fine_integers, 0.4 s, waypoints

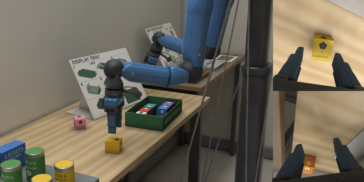R 518 -323 98, 31 -2 -95, -39 91 -14, 58. L 317 468 96, 0 0 -100, -16 99 0, 58. Base. Camera -357 1760 653, 40 -88 -27, -91 -41 0
51768,-32330,9850,-5928,27731,-1177,5757,31748,46761,9622,-2509,31300,-61,5757,0,0,0

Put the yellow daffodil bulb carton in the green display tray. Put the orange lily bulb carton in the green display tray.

66621,-33412,9615,-326,27143,-436,5757,31595,47868,9528,-3359,31177,95,5757,15,6,1
